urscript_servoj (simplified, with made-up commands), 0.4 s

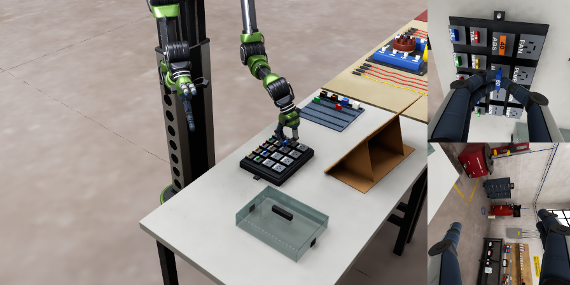R joints 31 -1 141 0 -100 -1, 504 -469 1258, 85 -49 -17, 15 -8 99, 126, tips 0 -75 146, 12 74 147, -12 74 147. L joints -30 14 82 -21 -67 -141, 538 -13 917, -9 -1 -100, 99 9 -9, 3, tips 0 10 144, 12 -10 146, -12 -10 146. Torso joints 763. Base. Camera 1425 -1189 1966, -61 54 -58, 68 73 -4
right: servoj([0.5362, -0.0180, 2.4611, 0.0072, -1.7400, -0.0092])
right: rq_move(0)
right: set_thumb([0.000, -0.075, 0.146])
right: set_index([0.012, 0.074, 0.147])
right: set_middle([-0.012, 0.074, 0.147])
left: servoj([-0.5293, 0.2375, 1.4358, -0.3668, -1.1748, -2.4673])
left: rq_move(249)
left: set_thumb([0.000, 0.010, 0.144])
left: set_index([0.012, -0.010, 0.146])
left: set_middle([-0.012, -0.010, 0.146])
set_torso([0.763])
set_base([0.000, 0.000, 0.0000])

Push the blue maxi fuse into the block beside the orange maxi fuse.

left: servoj([-0.5251, 0.2559, 1.4032, -0.3516, -1.1805, -2.4835])
left: rq_move(255)
left: set_thumb([0.000, -0.012, 0.132])
left: set_index([0.012, 0.008, 0.137])
left: set_middle([-0.012, 0.009, 0.137])
set_base([0.000, 0.000, 0.0001])
